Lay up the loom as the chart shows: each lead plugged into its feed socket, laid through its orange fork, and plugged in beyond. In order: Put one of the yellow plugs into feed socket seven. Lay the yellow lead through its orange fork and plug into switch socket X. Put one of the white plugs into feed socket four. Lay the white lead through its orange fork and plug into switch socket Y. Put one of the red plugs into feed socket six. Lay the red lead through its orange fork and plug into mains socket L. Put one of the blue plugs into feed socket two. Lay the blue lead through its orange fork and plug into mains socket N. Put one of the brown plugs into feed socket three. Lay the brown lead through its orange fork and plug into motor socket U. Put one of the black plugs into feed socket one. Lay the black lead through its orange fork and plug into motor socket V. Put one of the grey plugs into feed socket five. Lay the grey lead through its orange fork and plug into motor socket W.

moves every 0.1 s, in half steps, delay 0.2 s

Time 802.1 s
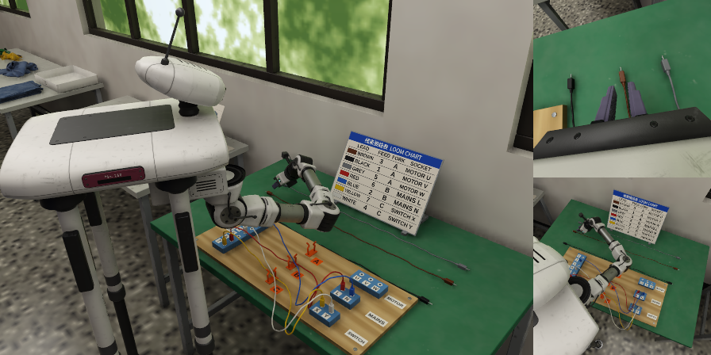C529 R501753695452571551573500569021e542714575

hold
R496506505
R489512511
R478522521500498500500
R473528528
R472534530502498501500
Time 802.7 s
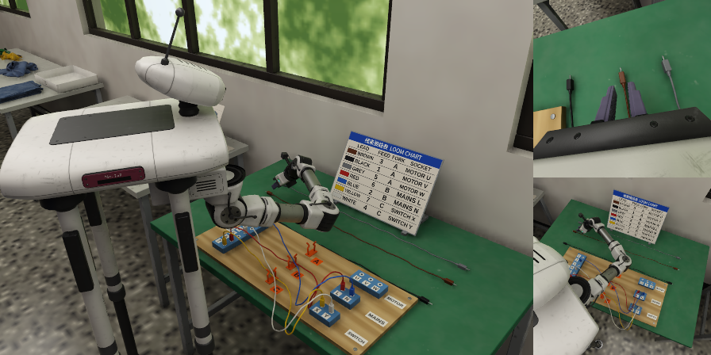C529 R500754696452571551573500569021e541715576

R476534527
R482532518
R488528512
R495520507
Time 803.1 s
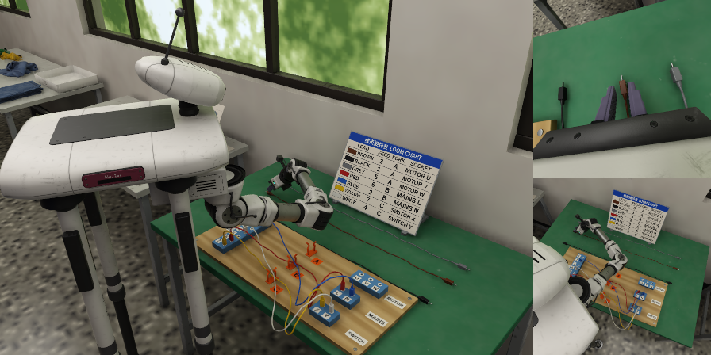C529 R495761702450570551572500570021e537717582

R498512504
hold
R500502500
R500500500500500500479
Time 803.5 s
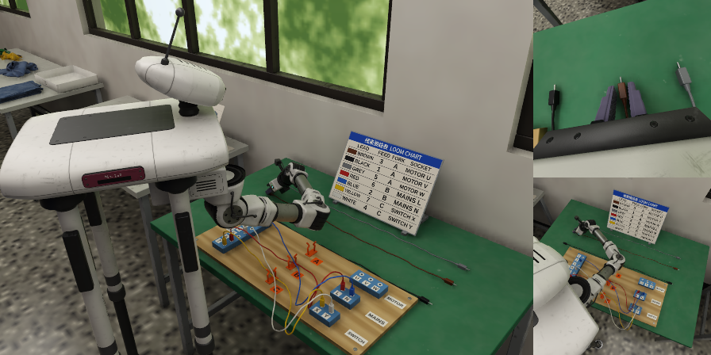C529 R493766704451570551572500570021e535719584

hold
hold
hold
hold
hold
